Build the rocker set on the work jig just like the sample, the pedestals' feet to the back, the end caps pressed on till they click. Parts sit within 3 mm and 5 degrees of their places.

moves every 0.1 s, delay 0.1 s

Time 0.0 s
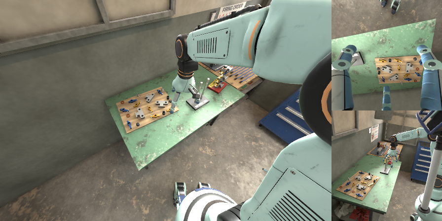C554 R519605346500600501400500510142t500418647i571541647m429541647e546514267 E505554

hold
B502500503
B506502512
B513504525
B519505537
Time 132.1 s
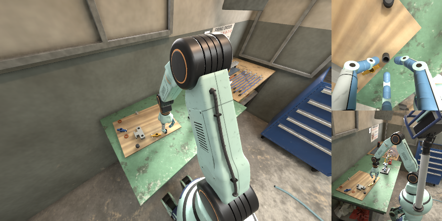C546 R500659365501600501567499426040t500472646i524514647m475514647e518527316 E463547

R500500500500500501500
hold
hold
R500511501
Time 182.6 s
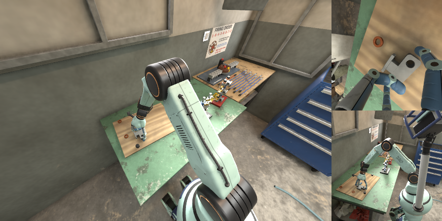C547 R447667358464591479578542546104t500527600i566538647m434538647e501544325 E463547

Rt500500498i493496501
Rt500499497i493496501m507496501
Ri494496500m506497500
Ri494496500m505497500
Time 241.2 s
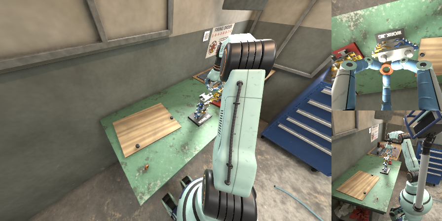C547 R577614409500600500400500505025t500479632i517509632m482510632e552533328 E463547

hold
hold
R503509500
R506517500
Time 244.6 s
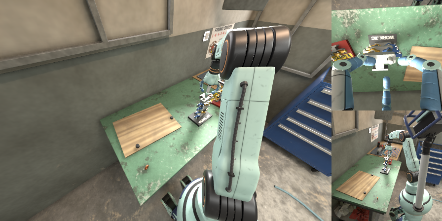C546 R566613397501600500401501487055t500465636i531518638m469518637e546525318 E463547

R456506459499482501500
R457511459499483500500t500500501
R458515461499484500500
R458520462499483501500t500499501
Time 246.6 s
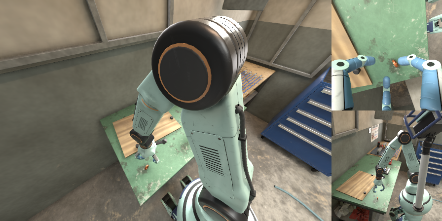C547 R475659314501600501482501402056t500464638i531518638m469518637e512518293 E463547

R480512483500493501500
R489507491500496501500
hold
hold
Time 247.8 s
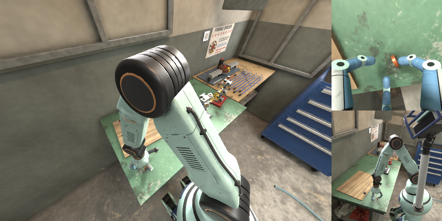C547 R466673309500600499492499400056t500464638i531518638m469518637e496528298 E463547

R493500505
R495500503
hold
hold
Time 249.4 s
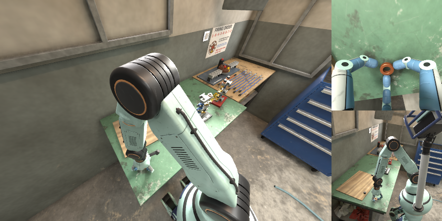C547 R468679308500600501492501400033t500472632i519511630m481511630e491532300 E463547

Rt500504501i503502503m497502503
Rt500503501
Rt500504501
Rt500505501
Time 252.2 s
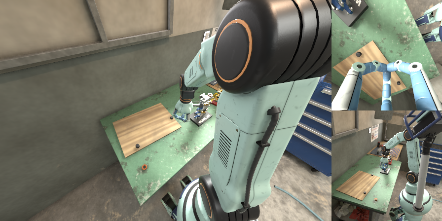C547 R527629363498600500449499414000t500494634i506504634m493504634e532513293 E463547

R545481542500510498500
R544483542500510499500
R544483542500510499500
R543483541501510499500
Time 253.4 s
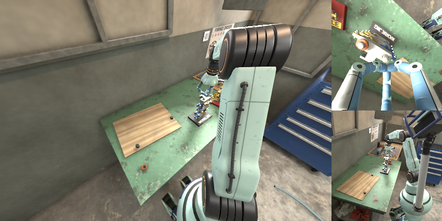C547 R564614397499600500426500433000t500494634i506504634m493504634e544524317 E463547

R491504491t500499498i499499497m500499497
R482508482500499500500t500487500i510505498m491505498
R470512472500497500500t500480499i517509499m484509499
R463516465500497500500t500480500i517509500m484509501
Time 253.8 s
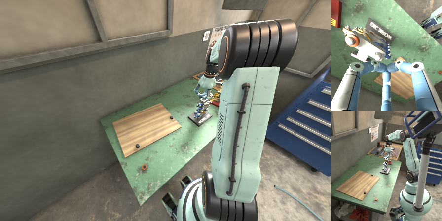C547 R556617390500600500428500431015t500484633i513508632m486508632e541521311 E463547

R459518461500497500500
R459517460500497500500t500495500i505503500
R459518460499497500500
R459518460499497500500
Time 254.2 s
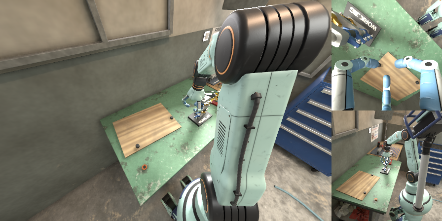C547 R540624375500600501430501428040t500472633i524514633m476514633e536516302 E463547

R460519461499496500500
R460520461500496501500
R460521462500497501500
R460522462499497500500
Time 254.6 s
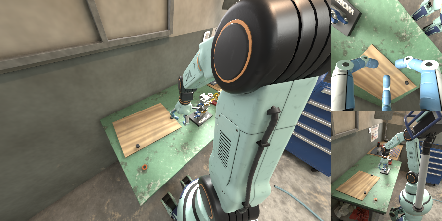C547 R522633358500600501434501425040t500472633i524514633m475514633e532513293 E463547

R461524462499497500500
R461525463499497501500
R462526464500497501500
R462527464500497501500
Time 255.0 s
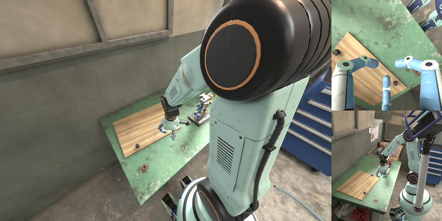C547 R502645339501600501438501421040t500472633i524514633m475514633e526514291 E463547

R462528464499497501500
R462529464499497501500
R462529465500497501500
R462529465500498501500
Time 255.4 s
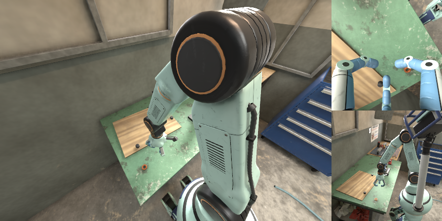C547 R488656325501600501442501419040t500472633i524514633m475514633e519517295 E463547

R463528465499498501500
R465527468499497501500
R472521475
R481514483500499501500
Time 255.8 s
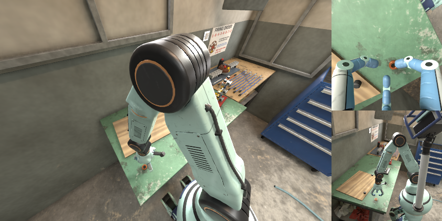C547 R472668310501600501445501416040t500472633i524514633m475514633e503524297 E463547

R490508491
hold
hold
hold
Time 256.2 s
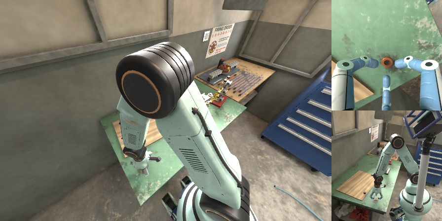C547 R468671306500600501445501416040t500472633i524514633m475514633e497527297 E463547

R499509500
R499517499499499500500
R499518499
R499515500
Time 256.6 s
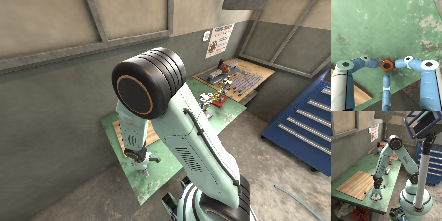C547 R468676306500600500446500416040t500472633i524514633m475514633e494529298 E463547

R500509500
hold
hold
Rt500506500i496497500m504498500
hold
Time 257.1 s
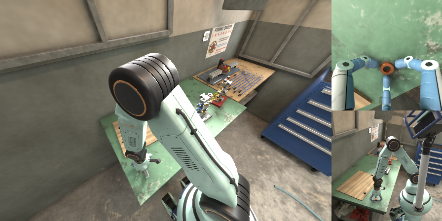C547 R468679306500600500446500416040t500472632i524514632m476514632e491532300 E463547

hold
Rt500503500i496498500m504498500
Ri496498501m504498501
Rt500502501
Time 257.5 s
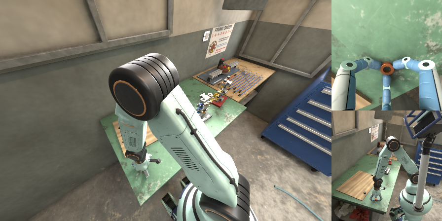C547 R468679306500600500446500416030t500478632i520511632m480512632e491532300 E463547

Rt500503501i500500501m499500501
R500501500t500500499i498499499m501499499
R500499500t500501498i495498497m504498497
R500497500i495497497m505497497
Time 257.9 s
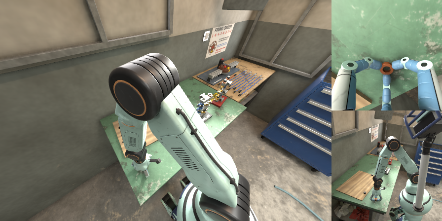C547 R468678306500600500446500416026t500480633i518511633m481511632e491532300 E463547

R500495500t500503499m505498498
R500494500
R500495500
R500495500
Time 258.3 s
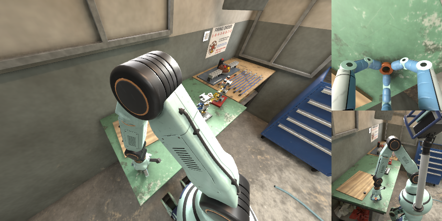C547 R468677306500600500446500416025t500479632i517510632m482510632e493531299 E463547

Rm504498498
hold
hold
R499487504500501500500
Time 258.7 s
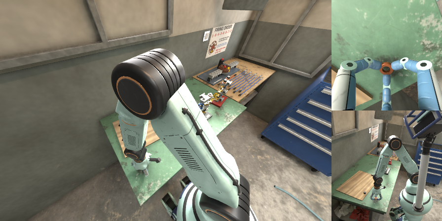C547 R468675306500600500446500416025t500479632i517510632m482510632e494530299 E463547

R500474511500502500500
R514470522500505500500
R530471532500507500500
R539471537500509500500
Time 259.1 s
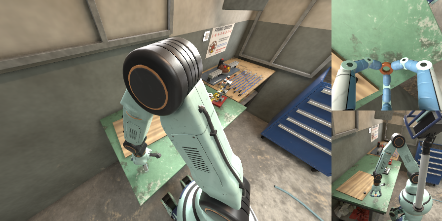C546 R470666312500600500443500418025t500479632i517510632m482510632e502524297 E463547

R541470539500510499500
R541471539500509499500
R541471539500509499500
R541471539501510499500
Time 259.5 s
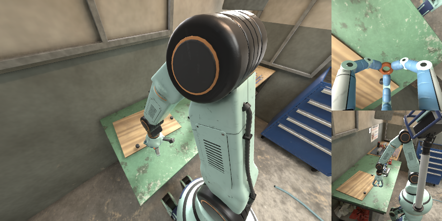C547 R488653328499600499432499426025t500479632i517510632m482510632e519517295 E463547

R541472539501510499500
R541473539500509499500
R542474541500510499500t500503498i497497499m503497499
R542476541500510498500
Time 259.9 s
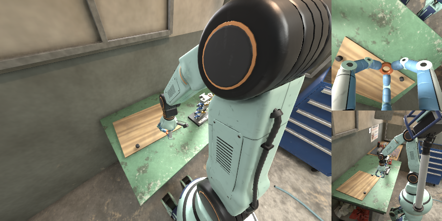C547 R508639347499600499421499438025t500479632i517510632m482510632e529513292 E463547

R543476542501510498500
R543478542501510499500
R544480541500510499500
R545481543500510499500
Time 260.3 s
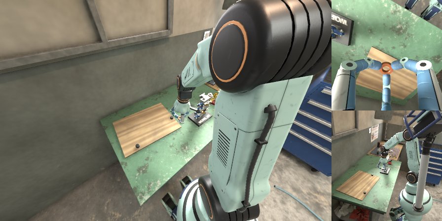C547 R524630363499600499414499449025t500479632i517509633m482510632e532514295 E463547

R545482543501510499500
R545483543501510499500
R544483542500510499500
R543483542500510499500
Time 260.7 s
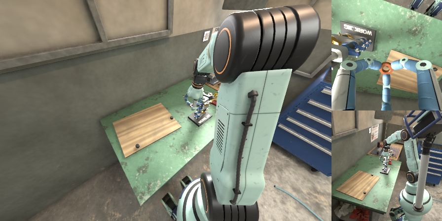C546 R547621384499600499406499465025t500479632i517509633m482510632e538519309 E463547

R541484539501510499500
R532488530501508499500
R523491521500505499500
R511496511
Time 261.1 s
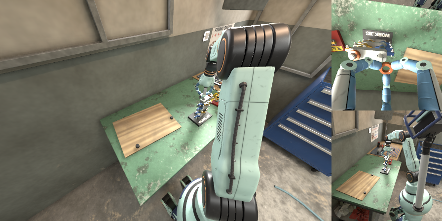C547 R561615398499600499403499477025t500479632i517509633m482510632e543524317 E463547

hold
hold
hold
R500508494501500499500m504497497
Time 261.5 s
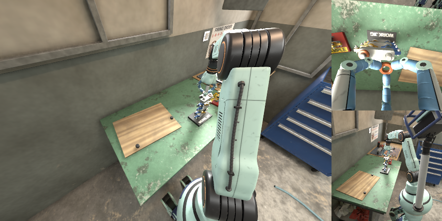C547 R564614401500600499402500478025t500479632i517509633m482510632e545526320 E463547

R500516489502500499500
R500516492
R500513497
R500508500
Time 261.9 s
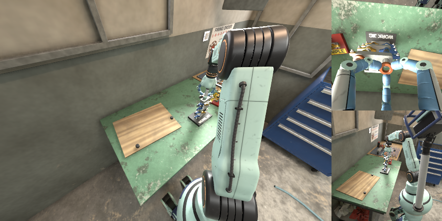C546 R565619398501600501402501478025t500479632i517509633m482510632e544525318 E463547

R500503500
hold
hold
R500506500
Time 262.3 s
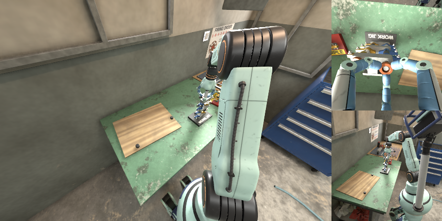C547 R565621398501600501402501478025t500479632i517509633m482510632e545525319 E463547

R500511500
R500509500
hold
hold
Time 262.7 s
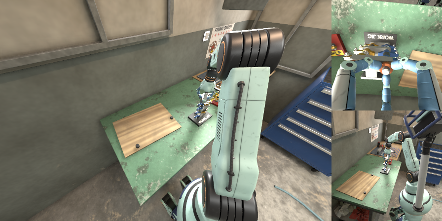C547 R565624398501600501402501478025t500479632i517509633m482510632e545526320 E463547

Ri496498498m503497498
Rt500502499i497499499m502497499
Rt500501500i499500500m501499500
Rt500499500i501500500m499501500
Rt500497500i503501500m498502500
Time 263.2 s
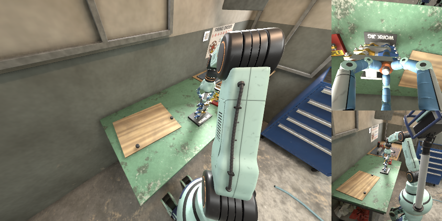C547 R565624398501600501402501478025t500479632i517510633m482509632e545526320 E463547

Rt500495500i505502500m496503500
Rt500493500i507504500m494504500
Rt500496500i505504500m496503500
hold
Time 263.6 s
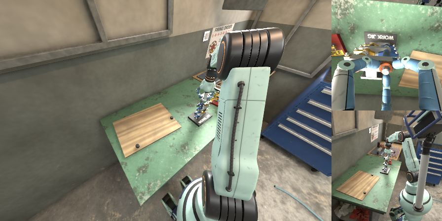C547 R565624398501600501402501478034t500474633i521511633m478512633e545526320 E463547

hold
hold
R500488500
R497476500
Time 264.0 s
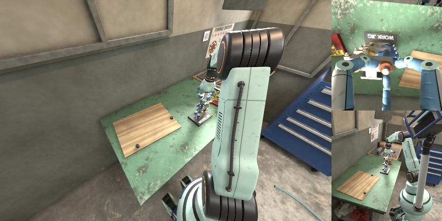C547 R564624398501600501402501478040t500472633i524514633m476514632e545526320 E463547

R483474500500501500500
R468481500500502500500
R459502501500503500500
R457525501500505500500
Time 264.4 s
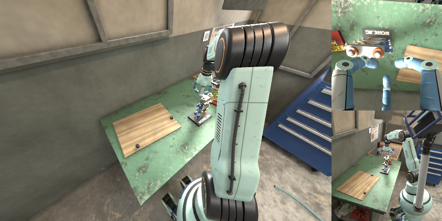C546 R555614398501600501402502481040t500472633i524514633m476514632e541523316 E463547

R459539501500506501500
R462544501500506501500
R465544501500506501500
R465545501500507501500
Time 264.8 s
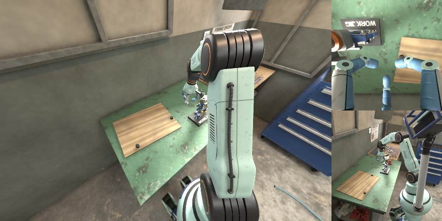C547 R537631398501600501401501489040t500472633i524514633m476514632e536527320 E463547

R465546500500507500500
R466545500500506500500
R466544501501506501500
R469541501501506501500
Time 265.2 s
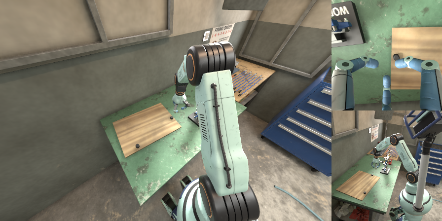C547 R520654399501600501400501500040t500472633i524514633m476514632e527537331 E463547

R476532500500504501500
R483521500500503500500
R492510500
R498503500
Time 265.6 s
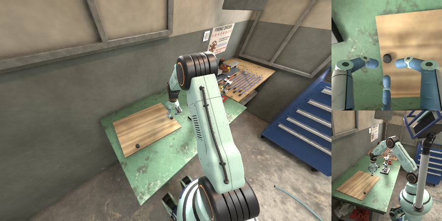C547 R512664398501600500400501505040t500472633i524514633m476514632e523542335 E463547

hold
hold
R501512500500500501500
R501523499
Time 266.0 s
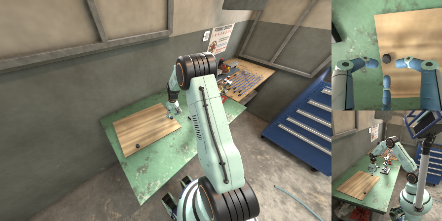C547 R512665399500600501400500505040t500472633i524514633m476514632e523543335 E463547

R501524499
R501520500
R500512500
R500504500
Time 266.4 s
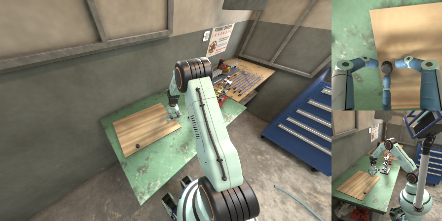C547 R512675398500600500400500505040t500472633i524514633m476514632e522548339 E463547

hold
hold
Rt500507500i495497500m504498500
hold
Rm504498500
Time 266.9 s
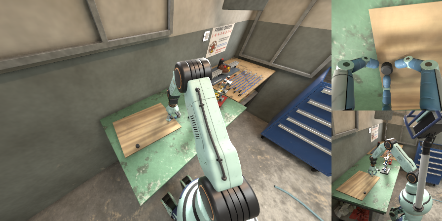C547 R512675398500600500400500505036t500475633i523513633m477513633e522549339 E463547

Rt500503500i495497500m504497500
Rt500502500i495497500m504497500
Rt500502500i495497500m504497500
Rt500503500i495497500m504498500
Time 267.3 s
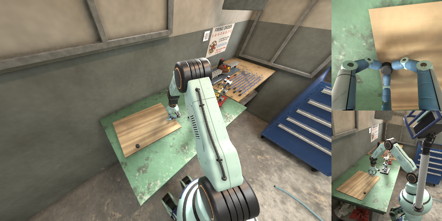C547 R512675398500600500400500505024t500480633i517510633m482510633e522549339 E463547

Rt500499500i499500499m502499500
Rt500501498i497498497m503499498
Rt500503497i494497495m505497496
Rt500505497i492495495m507496495
Ri493496496
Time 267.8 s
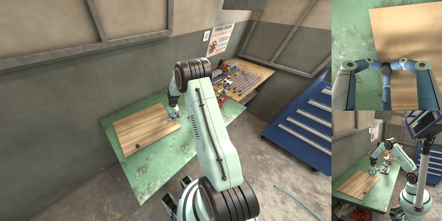C547 R512675398500600500400500505022t500480632i515509632m484509632e522549339 E463547

hold
R500493500
R500482500
R504470501
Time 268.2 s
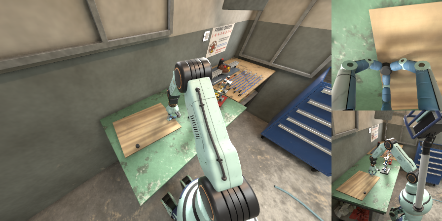C547 R512674398500600501400500505020t500480632i515508632m484508632e522548339 E463547

R510460505
R517455509
R524453513
R528454514
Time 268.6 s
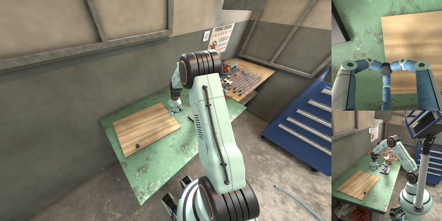C547 R518655401500600501400500505020t500480632i515508632m484508632e528538332 E463547

R529454513
R532455510
R535458507
R538460503
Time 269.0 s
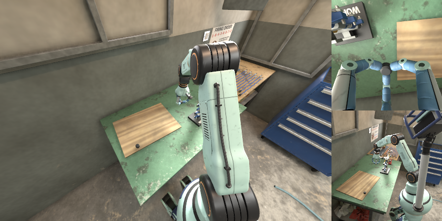C547 R530637406500600501400500505020t500480632i515508632m484508632e533534328 E463547

R542462498
R544468493500500500500
R545472490
R539478489
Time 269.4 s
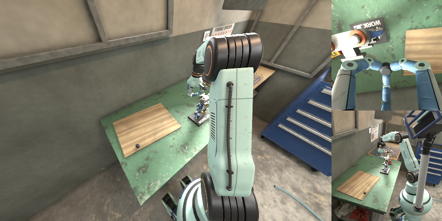C547 R548620405499600501400499505020t500480632i515508632m484508632e540528323 E463547

R529485490i495496497
R518491494
R508497497499500500500
hold
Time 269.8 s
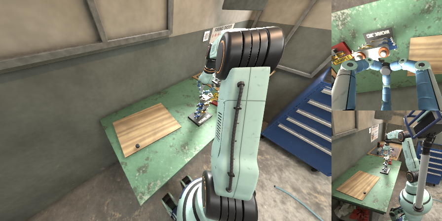C547 R562613401499600501400499505020t500480632i515508632m484508632e544525319 E463547

hold
hold
R504509495501500498500
R508517490502500497500
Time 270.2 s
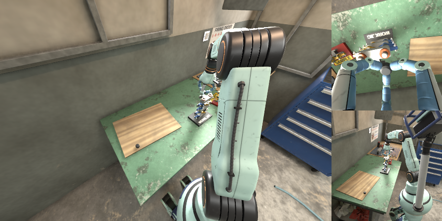C547 R562613401499600500400499505020t500480632i515508632m484509632e544526319 E463547

R506518492
R502515497
R500509500
R500503500
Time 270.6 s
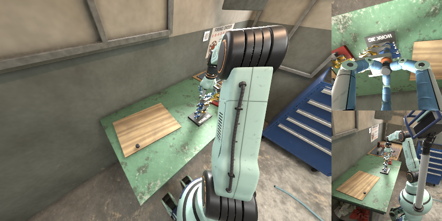C547 R564621398502600502400502505020t500480632i515508632m484509632e544525319 E463547

hold
hold
R500503500t500505497i493496496m507495496
R500506500t500508495i490494494m510494493
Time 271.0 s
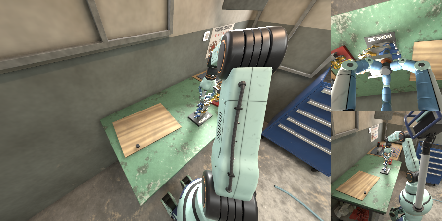C547 R564621398502600502400502505020t500480632i515508632m484509632e544525319 E463547

R500507500m510493493
R500508500
Rt500507497
R500506500m509494495
